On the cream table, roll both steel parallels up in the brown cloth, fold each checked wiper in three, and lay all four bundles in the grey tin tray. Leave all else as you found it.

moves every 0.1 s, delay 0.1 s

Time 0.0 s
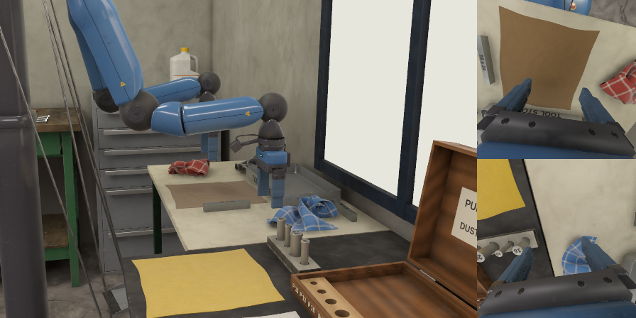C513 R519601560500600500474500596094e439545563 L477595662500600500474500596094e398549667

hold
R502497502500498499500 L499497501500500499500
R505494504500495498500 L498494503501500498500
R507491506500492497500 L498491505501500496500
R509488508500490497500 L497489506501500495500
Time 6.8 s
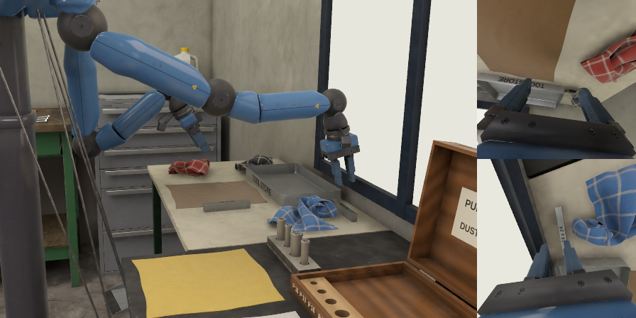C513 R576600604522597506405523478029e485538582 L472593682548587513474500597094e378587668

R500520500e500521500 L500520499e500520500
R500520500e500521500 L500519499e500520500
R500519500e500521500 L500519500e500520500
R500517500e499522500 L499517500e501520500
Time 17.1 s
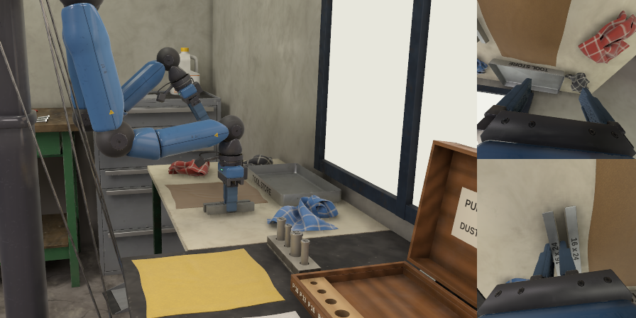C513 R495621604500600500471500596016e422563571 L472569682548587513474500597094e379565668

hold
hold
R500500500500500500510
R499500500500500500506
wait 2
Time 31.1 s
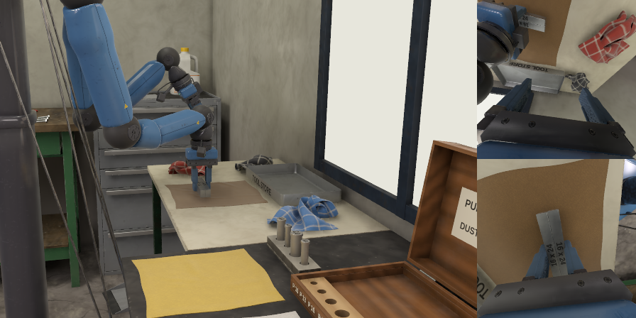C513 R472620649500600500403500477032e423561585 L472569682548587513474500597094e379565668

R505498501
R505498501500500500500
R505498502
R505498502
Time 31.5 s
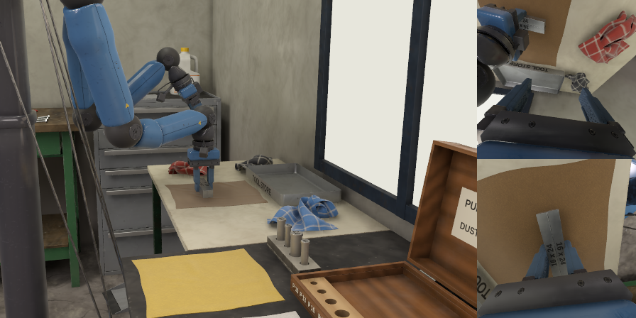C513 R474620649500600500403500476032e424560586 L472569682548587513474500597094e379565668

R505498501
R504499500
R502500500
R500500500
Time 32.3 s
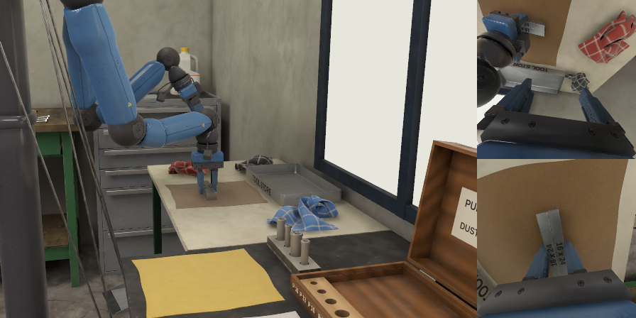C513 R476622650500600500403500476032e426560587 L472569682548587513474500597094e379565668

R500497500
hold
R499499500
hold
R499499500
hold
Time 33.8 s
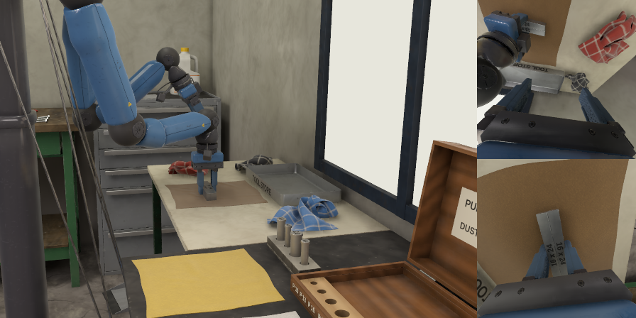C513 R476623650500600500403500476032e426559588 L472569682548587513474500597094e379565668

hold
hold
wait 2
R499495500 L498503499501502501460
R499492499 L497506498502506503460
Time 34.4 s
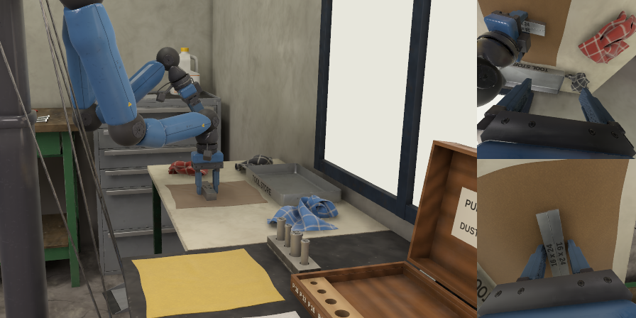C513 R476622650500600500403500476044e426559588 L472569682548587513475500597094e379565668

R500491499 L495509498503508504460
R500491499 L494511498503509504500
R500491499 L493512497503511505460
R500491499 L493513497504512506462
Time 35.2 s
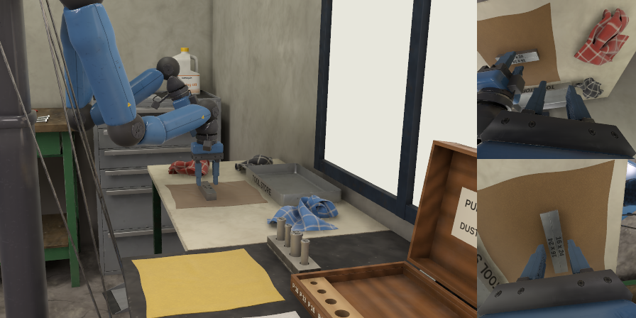C513 R476615649500600500403500476044e426560587 L467579680539592510506487599040e374565668

R500497498 L493513496504513506500
R500498497 L494513496503513505500
R498499496 L493513495502513505500
R498499495 L493512494502514505500
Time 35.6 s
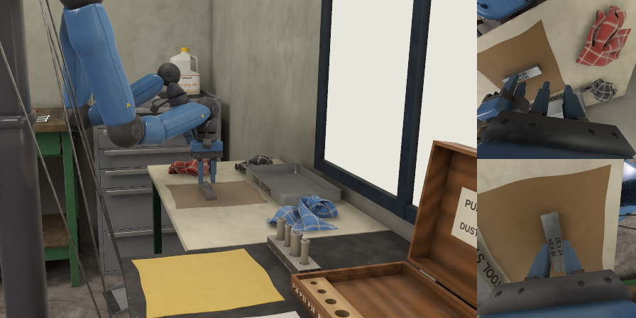C513 R476613648500600500403500476028e425560587 L464586678532594508527483595028e372564668

R497499493 L493512494502514505500
R497499492 L494512494501514505500
R496500491 L494512493501514505500
R496500490 L494512493502514505500
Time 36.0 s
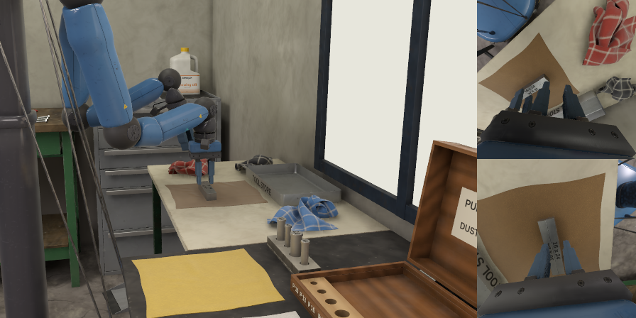C513 R474613645500600500403500476028e424561584 L460592675526597504551483584028e371564668

R495500489 L493512493502515505500
R494499489 L493512493502515506500
R494499489 L494513493502514506500
R494499489 L494513493501514505500
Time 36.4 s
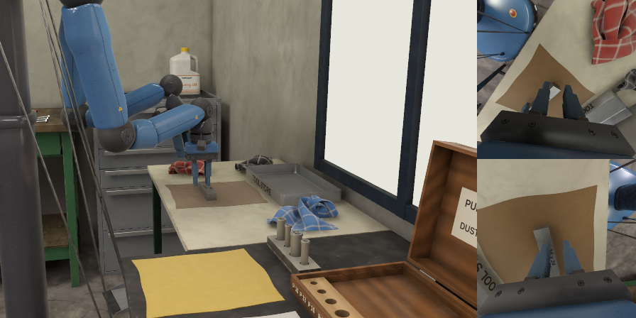C513 R472613640500600500403500476028e420562580 L457598672518598502570485570028e370564668

R493500488 L494514493501514504500
R493500488 L494514493502513504500
R493500489 L494514493502512505500
R492500490 L495515493501512505500
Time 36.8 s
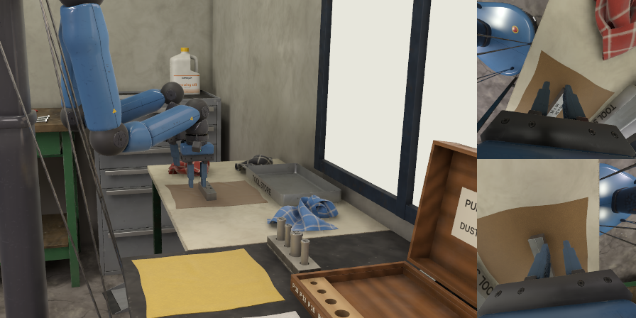C513 R469613635500600500403500476028e417563576 L454604669511599502584489553028e370564668

R490503489 L495518493500512504500
R489506489 L494520493499512504500
R488510488 L494521492499512504500
R487512488 L495521492499511504500
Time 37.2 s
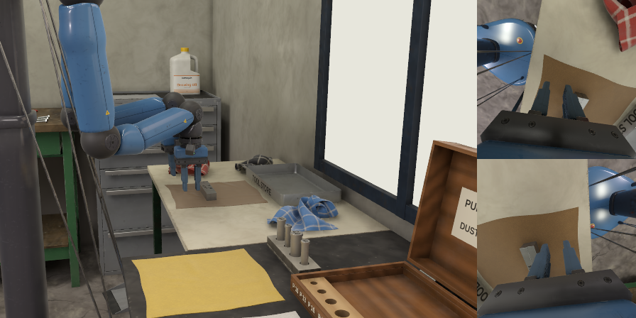C513 R464615630500600500403500476028e413564571 L452613666505600501593495536028e370564669

R488511490 L496519494500509503500
R491509492 L497514496500506502500
R495505496 L498508498499503501500
L499502499
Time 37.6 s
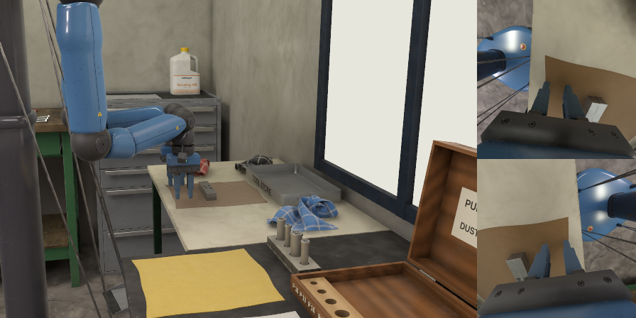C513 R459620626500600500403500476028e408565566 L450620664500600500597500525028e370564669

L500500500500500500500
L500499500
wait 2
R500501499 L500501500
R499504499 L500503500
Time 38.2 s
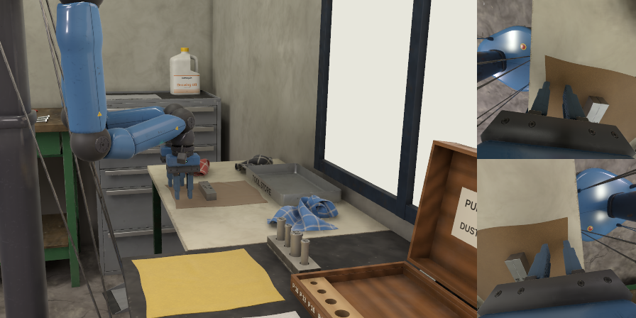C513 R459620627500600500403500476028e408565565 L450620663500600500597500524028e370564669

R499505500 L499504500
R499506500501500501500 L499504499500501501500
R499505499 L499503499
R500504499 L500502500
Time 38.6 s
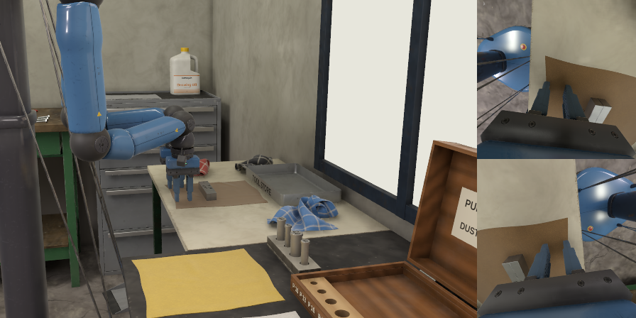C513 R459621627500600500403500476028e408565565 L450622663500600500597500524028e370564669

R500502500 L500502500
hold
hold
hold
hold
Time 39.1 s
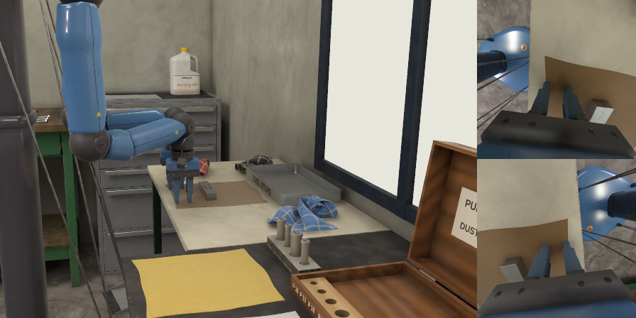C513 R459623626500600501403500476028e408565565 L450623663500600500597501523028e370564669

R500501500 L500501500
L500502500
R500501500 L500503500
hold
R500501500
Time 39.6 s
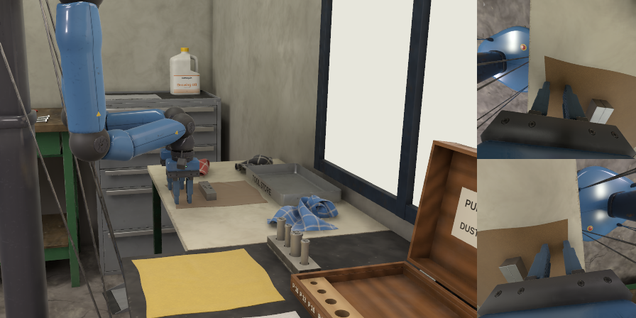C513 R459623626500600501403500476028e408565565 L450623663500600500597500523028e370564669

hold
R500502500
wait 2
R501501500500500500496 L500502500500500500496
L501502500
R502501501500500500490 L502503501500500500490
R503502501500500500490 L502503501500500500490
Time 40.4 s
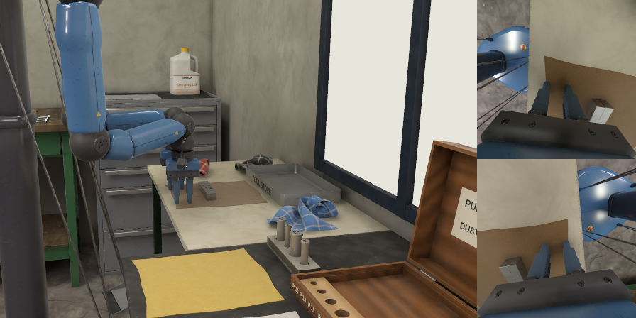C513 R459623626500600501403500476027e408565565 L450623663500600500597500523028e370564669

R503502501500500500496 L502502501500500500490
R503501501 L503502501
R503502501500500500493 L503503501
R503502501 L502503501500500500493
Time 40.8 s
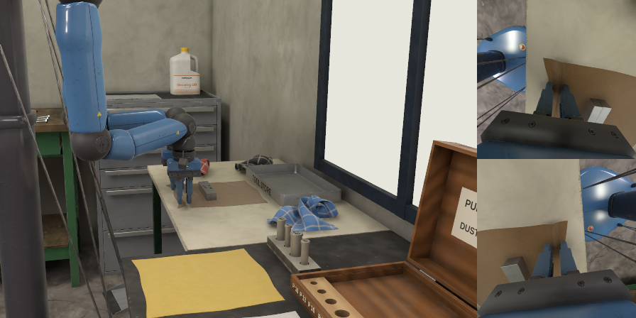C513 R460623627500600501403500476016e408565566 L451623663500600500597500523018e371564669

R504502501500500500494 L503503501500500500491
R505502501500500500494 L504503502500500500491
R504501501 L504503502
hold
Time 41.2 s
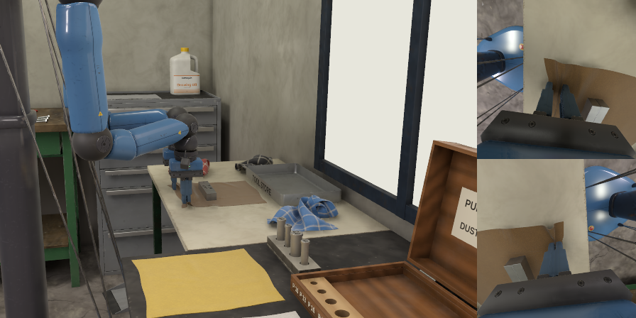C513 R461623627500600501403500476002e409565567 L452623664500600500597500524011e372564669

R501502500 L501502501500500500495
hold
hold
hold
R502498500 L500499501
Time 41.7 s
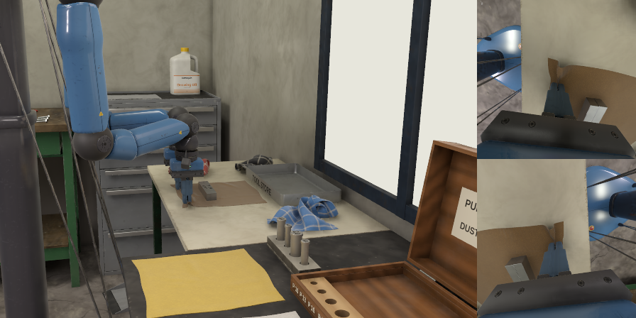C513 R462623627500600501403500476002e409565567 L453623664500600500597500524002e373564669

R503494501 L501495501
R503490501499500499500 L503490502
R504488501 L504487502501500500500
R505488502500500501500 L504487502500500501500
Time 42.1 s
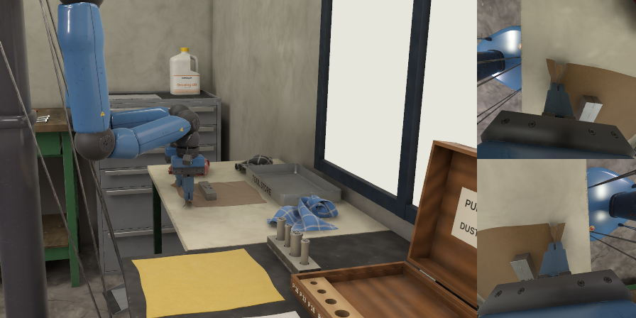C513 R463621627500600500403500476002e410565567 L454621664500600500597500524002e374565669

R507487502499500502500 L507488502500500503500
R510487503499500503500 L510488503499500504500
R512489504498500504500 L511488503499500504500
R512490504498500505500 L512490504499500505500
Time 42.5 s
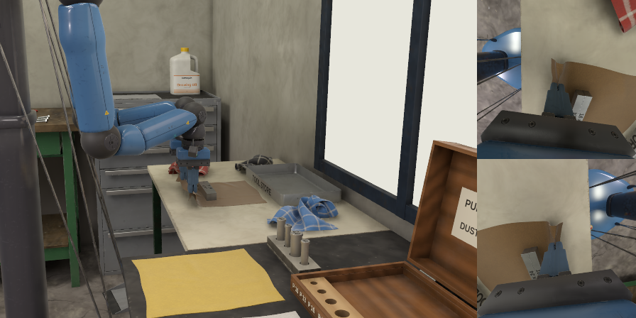C513 R467615629496600499403496476002e413564571 L457615665496600499597504523002e379565668

R512491504498500506500 L512492504498500506500
R512493504498500506500 L512493504498500506500
R513494504498500507500 L513493504498500507500
R513495504498500508500 L513495504498500507500
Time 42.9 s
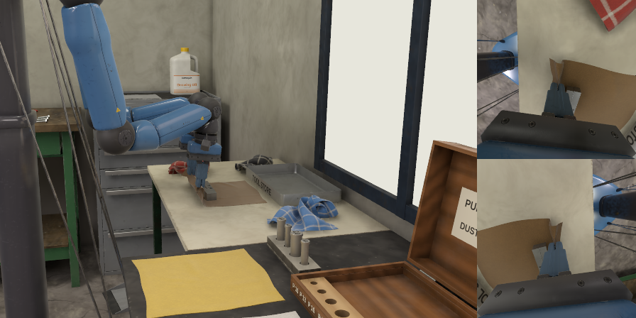C513 R472611630487599496404487476002e421563577 L463611667487599497596514523002e390564668

R514497504497500508500 L512499503498500506500
R514500504497500508500 L508502502499500504500
R513502504498500508500 L504502501
R507501502498500505500
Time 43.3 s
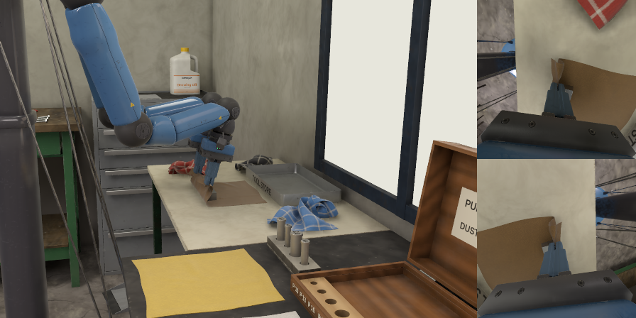C513 R479610632474596493406473477002e431559584 L467611668479598495595522523002e400562669

L499499500500500500500
R499500500 L499499500
hold
hold
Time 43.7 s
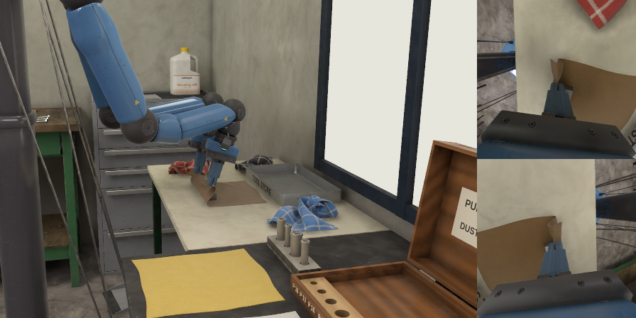C513 R479611632471595491407470477002e434557587 L467611668479598495595522523002e400562669

hold
R502500501501500499500 L503500501
R504501501 L506501502
R505502501501500498500 L509501503
